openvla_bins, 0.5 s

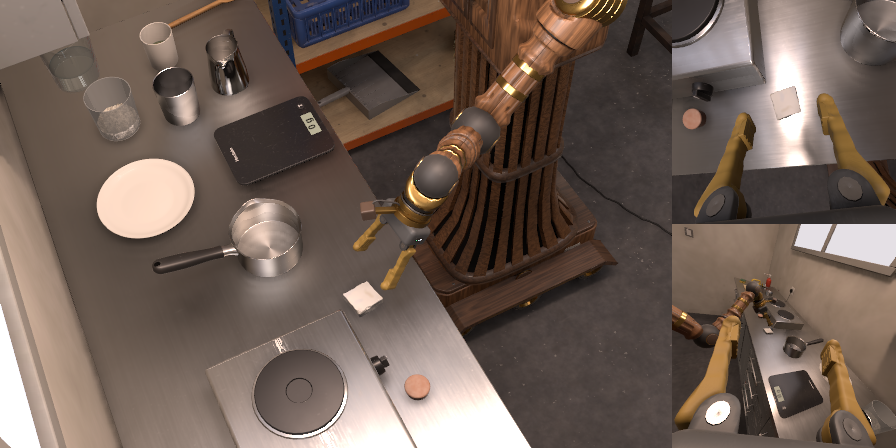R 19 -530 1663, 0 86 -51, -100 0 0, 100. L 71 69 1577, -45 71 55, -50 -70 50, 78. Camera 1444, -7 -56 -82

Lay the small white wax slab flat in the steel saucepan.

128 128 128 128 128 128 255 125 140 140 130 131 121 200
